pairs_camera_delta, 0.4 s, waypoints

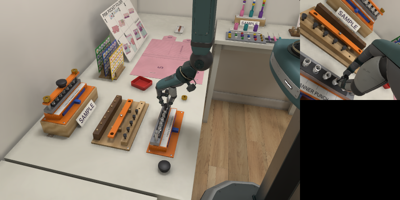R 59 14 962, 0 79 61, -94 -21 28, 2, tips 15 33 124, 16 55 126, 6 45 63. Base. Camera 1486, 0 -80 -60

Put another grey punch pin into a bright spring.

position x=+0 y=+15 z=+12 rotation rx=-0.1 ry=-0.1 rz=+0.0 grip=-2 thumb thumb_x=+1 thumb_y=+10 thumb_z=-3 index index_x=+2 index_y=-12 index_z=-4 middle middle_x=+0 middle_y=+0 middle_z=+0 | base forward=+0 left=+0 turn_left=+0.0
